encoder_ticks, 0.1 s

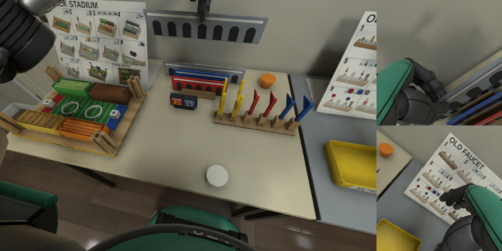R joints 110 104 -74 123 -89 79 -161, 402 -412 284, 0 0 -100, 100 2 0, 96, tips 15 -12 123, 21 106 124, 4 106 125, -13 107 122, -28 104 102. L joints 100 31 -70 88 60 -89 52, 613 91 280, 0 0 -100, -100 0 0, 1, tips 15 -39 125, 21 -56 124, 4 -55 122, -10 -40 66, -21 -39 59. Torso joints 223. Base. Head 13 48. Camera 139 18 460, 53 15 -83, 22 -97 -3
3303,3227,1203,3444,1034,2948,216,96,15,-12,123,21,106,124,4,106,125,-13,107,122,-28,104,102,3190,2401,1251,3048,2734,1039,2638,1,15,-39,125,21,-56,124,4,-55,122,-10,-40,66,-21,-39,59,223,0,0,2048,2195,2594

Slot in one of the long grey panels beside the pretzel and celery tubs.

3303,3227,1203,3445,1032,2947,218,96,15,-12,123,21,106,124,4,106,125,-13,107,122,-28,104,102,3163,2500,1275,3213,2758,997,2692,0,16,-53,120,21,-50,121,4,-50,119,-11,-40,66,-21,-39,59,224,0,0,2048,2195,2593
